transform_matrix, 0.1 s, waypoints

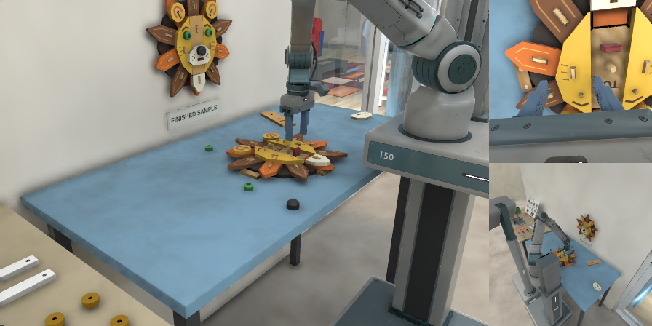R 90 -373 883, 0 0 -100, 100 -2 0, 64. Base. Camera 1110 276 1302, -71 -59 -39, -64 77 -1
matrix: 0.021 1.000 0.001 0.090 1.000 -0.021 0.000 -0.373 0.001 0.001 -1.000 0.883; gripper: 0.064
base: 0.000 0.000 0.000

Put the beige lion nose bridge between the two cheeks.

matrix: 0.011 1.000 -0.005 0.067 1.000 -0.011 -0.001 -0.392 -0.001 -0.005 -1.000 0.903; gripper: 0.071
base: 0.000 0.000 -0.001
